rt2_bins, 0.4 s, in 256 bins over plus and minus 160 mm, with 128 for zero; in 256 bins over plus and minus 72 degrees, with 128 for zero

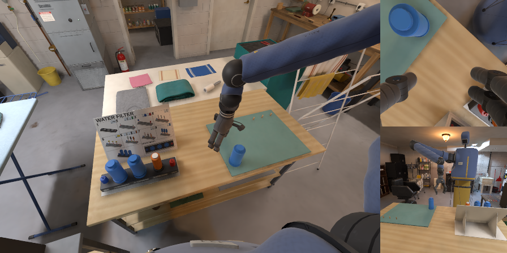R 580 -239 248, 1 1 -100, -70 72 0, 76, tips 0 -50 176, 15 48 178, -15 48 178. Head -9 48. Camera 135 -20 880, 66 -10 -74, -16 -99 0

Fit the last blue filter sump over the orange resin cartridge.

0 127 59 116 128 129 154 128 128 128 128 128 128 128 128 128 128 128 128
